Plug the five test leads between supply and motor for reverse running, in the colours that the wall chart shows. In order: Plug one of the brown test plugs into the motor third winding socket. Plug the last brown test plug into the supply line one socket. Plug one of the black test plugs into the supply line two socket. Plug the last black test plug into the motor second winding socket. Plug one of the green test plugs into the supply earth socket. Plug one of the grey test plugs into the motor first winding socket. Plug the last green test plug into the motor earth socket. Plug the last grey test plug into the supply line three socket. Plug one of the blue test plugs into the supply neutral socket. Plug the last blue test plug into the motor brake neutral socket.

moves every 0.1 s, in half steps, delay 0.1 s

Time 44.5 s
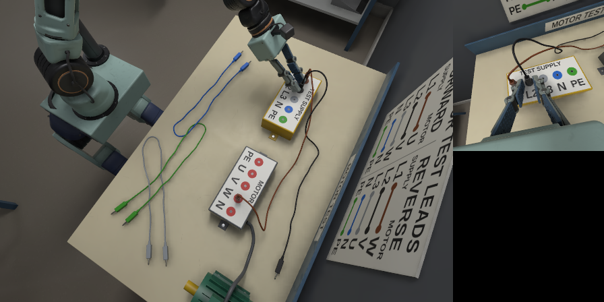C569 R544649357558574466450500414024e430548381

R469450516
R468438512497498503500
R470436499492496509500
R479446473484490515500
R488460445478484523503
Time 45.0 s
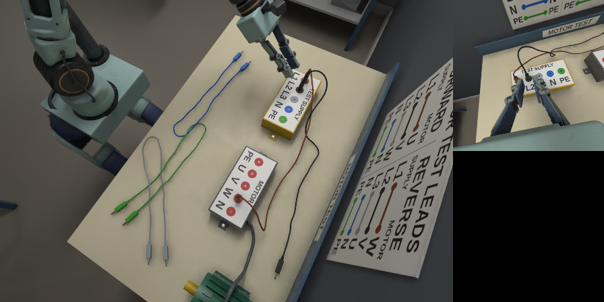C569 R536635360557575465451496413024e419542375

R491482415472480531500
R493498394467476535505
R496508382465474538500
R495510378468472541500
R493510375469472543500
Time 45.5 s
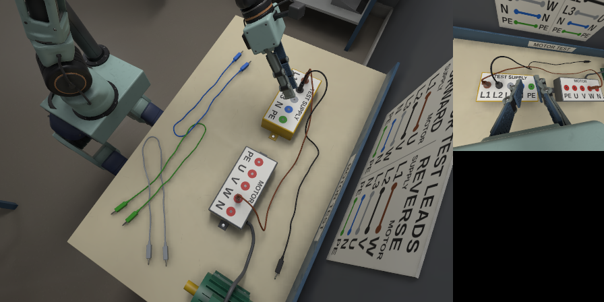C569 R534630337543578454475461411030e423541368

R494510376472472544504
R493510381473472544500
R493510379476470545500
R493508379478470546500
R495510378481472548500
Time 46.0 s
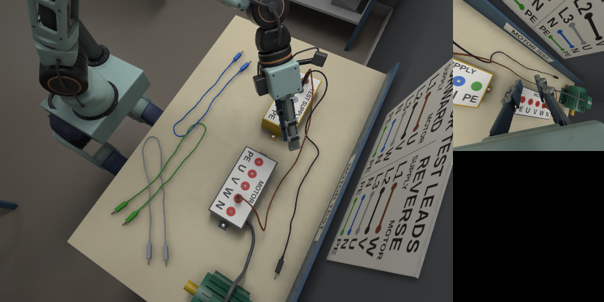C569 R532633303523579443520439423034e435546359

R495510378481472548500
R494508376483472549503
R494508376486472550503
R495510378490472549500
R494512385490474551500
